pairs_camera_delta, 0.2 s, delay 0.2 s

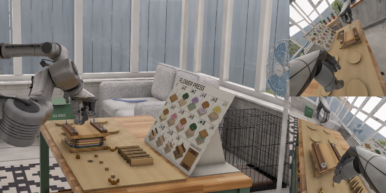R -221 96 1606, 0 97 24, 47 -21 86, 0, tips 19 45 123, 19 58 124, 7 47 74, -11 45 66. L -323 20 1999, -3 98 18, -78 -14 62, 34, tips 14 -26 134, 25 -75 135, 6 -76 135, -11 -76 131. Base. Camera 526, 3 -98 -19

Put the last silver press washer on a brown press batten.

R: position x=+29 y=+32 z=-48 rotation rx=-1.3 ry=+8.4 rz=+1.7 grip=+15 thumb thumb_x=-3 thumb_y=-16 thumb_z=+0 index index_x=-2 index_y=+16 index_z=+0 middle middle_x=+0 middle_y=+0 middle_z=+5 ring ring_x=+0 ring_y=-1 ring_z=+5 | L: position x=+0 y=-1 z=-1 grip=-1 thumb thumb_x=+0 thumb_y=+0 thumb_z=+0 index index_x=+0 index_y=-1 index_z=+0 middle middle_x=+0 middle_y=+0 middle_z=+1 ring ring_x=+0 ring_y=+0 ring_z=+0 | base forward=+0 left=+0 turn_left=+0.0
